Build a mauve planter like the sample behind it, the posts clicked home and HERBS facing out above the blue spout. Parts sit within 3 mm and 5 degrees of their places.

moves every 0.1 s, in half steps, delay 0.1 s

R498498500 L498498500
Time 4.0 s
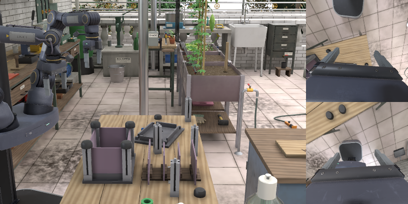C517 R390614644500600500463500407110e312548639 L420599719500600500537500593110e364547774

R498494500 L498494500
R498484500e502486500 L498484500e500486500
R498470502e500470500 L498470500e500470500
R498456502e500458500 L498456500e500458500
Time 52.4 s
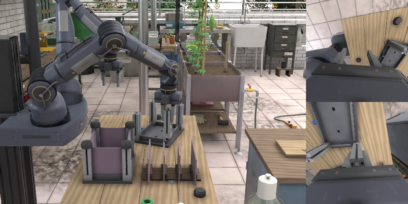C517 R511643631500600500593500463030e458546588 L443624709500600500596500473065e386515728

R493502505
hold
hold
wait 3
R500504498500502500500
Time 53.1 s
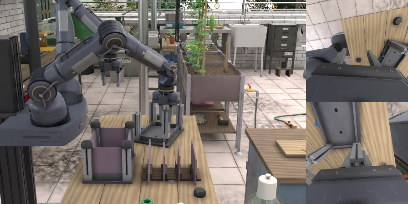C517 R510644632500600500593500463030e458546588 L443624709500600500596500473065e386515728

R499512496
R499520496
R498524498
R498526500
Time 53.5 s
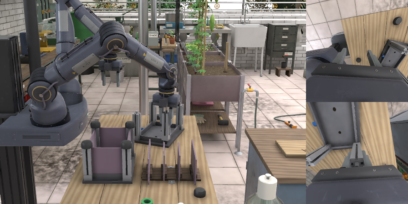C517 R510648632500600500593500462030e459548589 L443624709500600500596500473065e386515728

R498526500
R498528500
R498528498
R498532498
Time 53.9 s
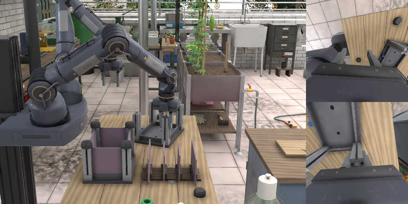C517 R510651632500600500593500462030e461550589 L443624709500600500596500473065e386515728

R498542498
hold
R498540498
R498524498
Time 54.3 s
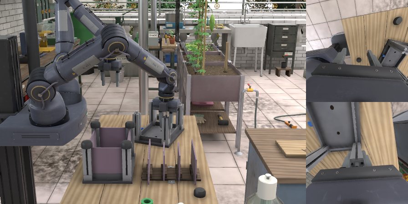C517 R510651632500600500593500462030e461550590 L443624709500600500596500473065e387515728

R498506498
R498496498
R496488499
hold
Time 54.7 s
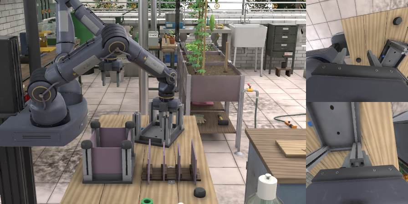C517 R510651632500600500593500462030e460549589 L444624709500600500596500473065e386515728

R496488501
hold
hold
R498494500504500499500
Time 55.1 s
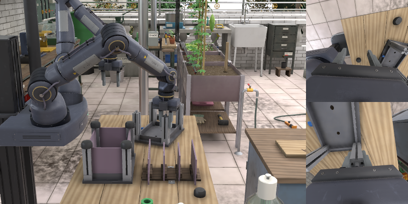C517 R510650632500600499593499462030e460549590 L443624709500600500596500473065e386515728

hold
hold
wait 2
R498502500
R498506500504500501514
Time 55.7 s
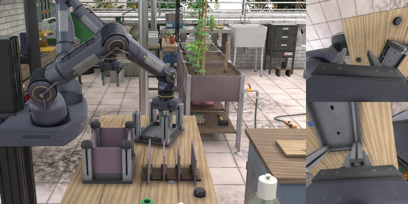C517 R510650632501600499593499462030e460548590 L443624709500600500596500473065e386515728

hold
R498500500
R498498500
hold
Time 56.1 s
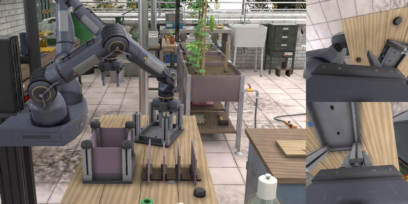C517 R510651632500600500593500462044e460549589 L443624709500600500596500473065e386515728

hold
hold
hold
R498476498
R498450498
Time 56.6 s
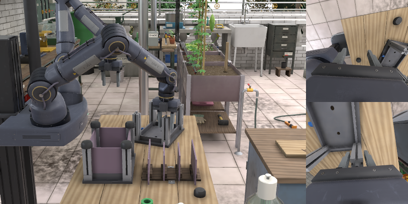C517 R510651632500600500593500462044e460549589 L443624709500600500596500473065e386515728

R498422500
R499412496500500500497e473468487
R504406479500496500500e471470477
R510416457500492500500e474476470
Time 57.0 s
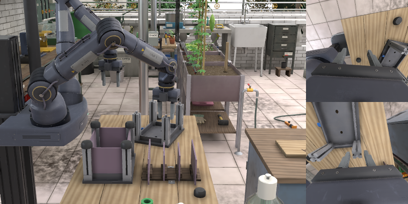C517 R510635631500600501593500462044e454542586 L443624709500600500596500473065e386515728

R521452427500490500500e484492460
R529494405500488500491
R532518390500486500500
R533524392500484500500
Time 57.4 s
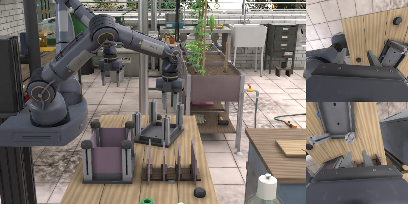C517 R515628615500600501595500470032e451542577 L443624709500600500596500473065e386515728

R533524392498484500500
R531522394498486500500
R533522394500486498500
R532524390500486498500
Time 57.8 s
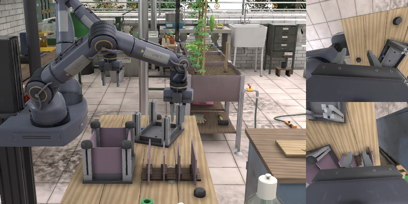C517 R522633593500600500598500480032e452548568 L443624709500600500596500473065e386515728

R531524394500484500500
R533524392500484500500
R532526400500486500500
R528526409500490498500
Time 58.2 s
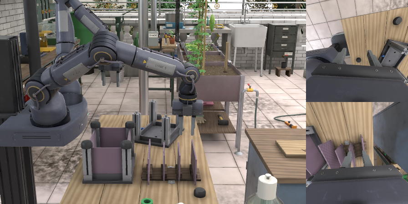C517 R529638571500600501600500491032e455557562 L443624709500600500596500473065e386515728

R519524429500492498500
R512520455498494498500
R505510481
R501504494
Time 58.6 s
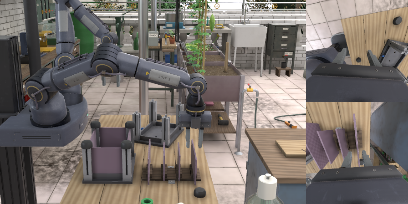C517 R533643558500600500600500497032e457564559 L443624709500600500596500473065e386515728

R498498500500500500500
hold
hold
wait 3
R499520504500500500494
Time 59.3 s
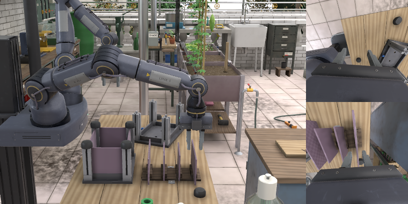C517 R533643557500600500600500497032e457564559 L443624709500600500596500473065e386515728

R499542506500498500488
R499554506
R498546502
R496528501
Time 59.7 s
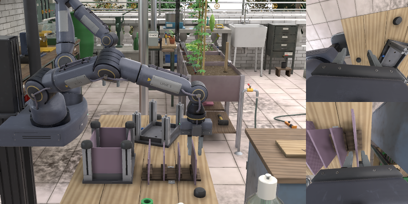C517 R533652558500600500600500498020e459568559 L443624709500600500596500473065e386515728

hold
hold
R498498502500500500480
hold
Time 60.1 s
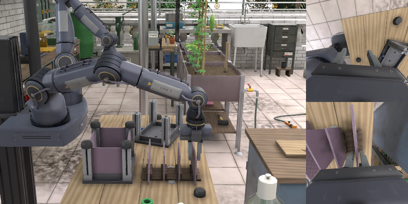C517 R533654558500600500600500498013e459569559 L443624709500600500596500473065e386515728

hold
R498498500
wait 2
R498474500
R498450502
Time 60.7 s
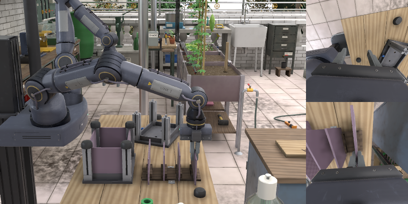C517 R533654558500600500600500498004e459568559 L443624709500600500596500473065e386515728

R496422513500504498500
R491414528500506500500e485456507
R488416555500510500500e485452515
R485428580500510500500
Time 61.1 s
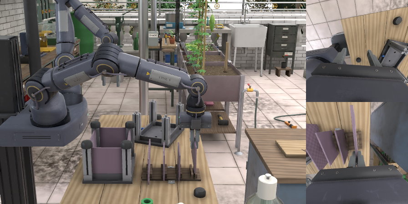C517 R532639562500600500600500495004e456559561 L443624709500600500596500473065e386515728

R481442595500512500500
R480452599500512500500
R479460604500512500500
R479466606502510500500
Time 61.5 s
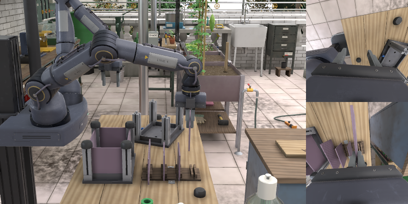C517 R529628582500600500599500486004e454549568 L443624709500600500596500473065e386515728

R480468608502510500500
R480472608500512502500
R480474608500512500500
R478476610500512500500
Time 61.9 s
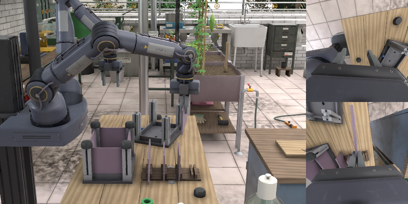C517 R526622604500600500598500478004e454544578 L443624709500600500596500473065e386515728

R477476606502512500500
R478478608502512500500
R479478606500510500500
R481480603500510500500e511506557
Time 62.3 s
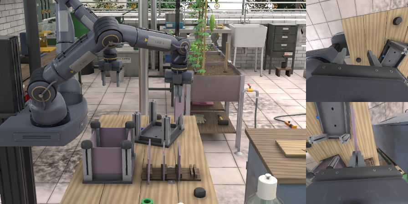C517 R521617627500600500595500470004e455542589 L443624709500600500596500473065e386515728

R480488601502510500500e512510555
R481496593502510500500
R486506566500506500500
R491516538500504500500
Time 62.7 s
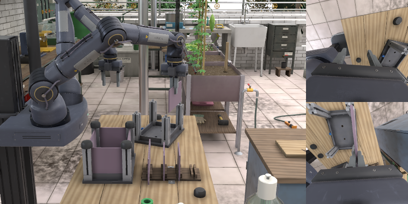C517 R518616647500600500593500463004e457544600 L443624709500600500596500473065e386515728

R495514515
hold
hold
hold
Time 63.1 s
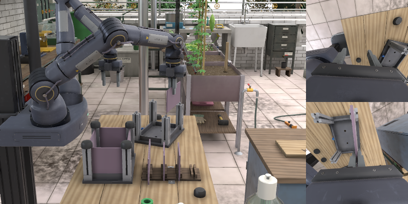C517 R518618650500600500593500462004e457545601 L443624709500600500596500473065e386515728

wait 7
R498510498
R498522500
R498530500
R498532500
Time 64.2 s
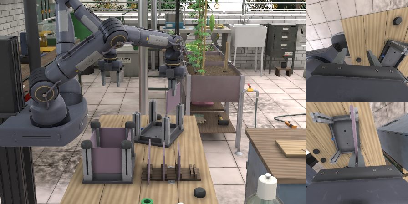C517 R518621650500600500593500462004e458546602 L443624709500600500596500473065e386515728

R498536498
R498542498
R498556498
R498572498
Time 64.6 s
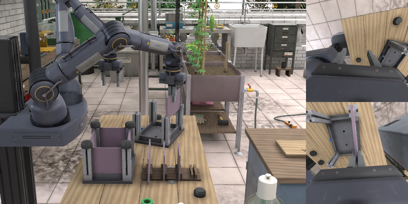C517 R518629650500600500593500462004e460549602 L443624709500600500596500473065e386515728

R498578498
R498572498
R498554498
R498536498
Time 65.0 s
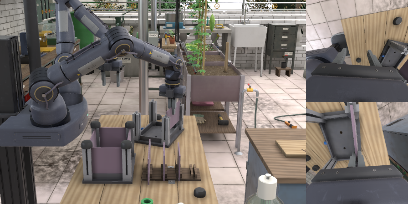C517 R518645650500600500593500462004e464555603 L443624709500600500596500473065e386515728

R498516498
hold
R498500498
hold
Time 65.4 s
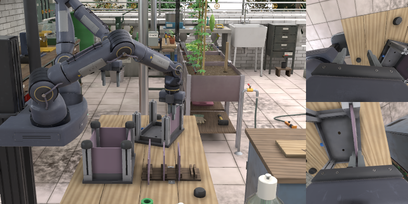C517 R518648650500600500593500462004e464556603 L443624709500600500596500473065e386515728

R498500498500498500516
hold
R498500498500500500500
hold
hold
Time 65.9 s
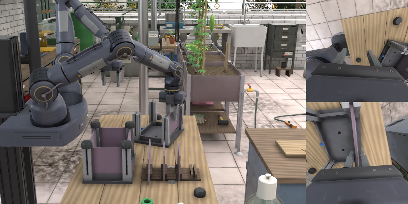C517 R518648650500600500593500463020e464556603 L443624709500600500596500473065e386515728

hold
hold
hold
R498476500
